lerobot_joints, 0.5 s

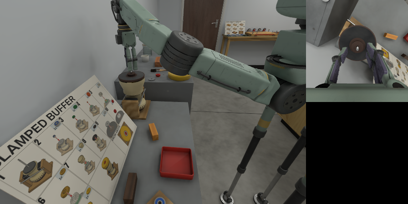R joints -10 112 77 64 75 110 92, 756 -250 259, 0 0 -100, -48 88 0, 53. Torso joints 612. Camera 620 438 470, 4 -85 -52, -100 -3 -4
{"j1.pos": -9.8, "j2.pos": 111.5, "j3.pos": 76.8, "j4.pos": 64.4, "j5.pos": 75.1, "j6.pos": 110.5, "j7.pos": 91.6, "grip.pos": 44, "t1.pos": 611.8}

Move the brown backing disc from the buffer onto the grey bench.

{"j1.pos": -11.5, "j2.pos": 109.1, "j3.pos": 77.7, "j4.pos": 68.7, "j5.pos": 75.9, "j6.pos": 107.9, "j7.pos": 90.0, "grip.pos": 44, "t1.pos": 611.9}
